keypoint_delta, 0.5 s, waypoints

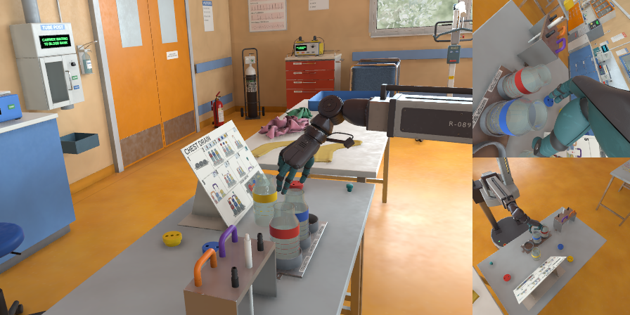R 131 424 1080, -24 94 25, -72 0 -69, 76, tips 15 2 122, 24 93 122, 7 93 123, -9 32 78, -18 32 70. Base. Camera 1374, -2 30 95, 100 6 0

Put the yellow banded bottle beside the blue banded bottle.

R450485601513502499495500507t500500500i500501500m500500500r500500500l500500501
